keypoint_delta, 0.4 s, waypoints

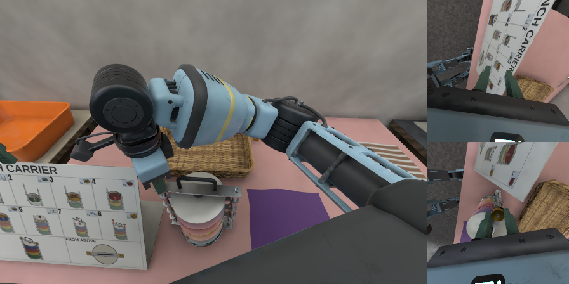R -122 328 195, -1 100 0, -52 0 85, 26. L -375 239 170, 0 100 0, -7 0 100, 32. Base. Head -18 46. Camera 1370, 0 72 70, 100 0 0

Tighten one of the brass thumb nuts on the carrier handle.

R500500501484500520516500479 L500500500 B500500500
